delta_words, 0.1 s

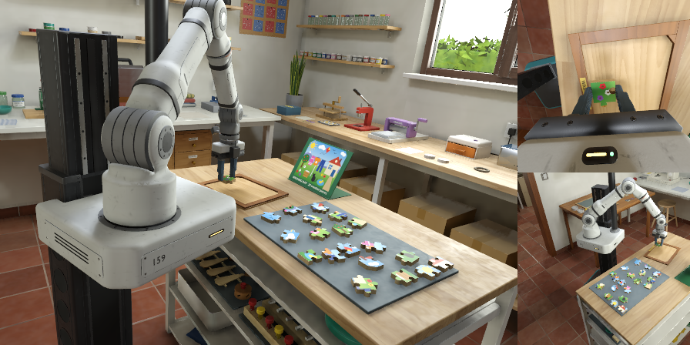R -78 446 1290, -1 100 0, 71 1 70, 43. Base. Camera 507, 2 31 95, 100 -8 0

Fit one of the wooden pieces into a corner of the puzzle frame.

R down 4 close 10 B500500500
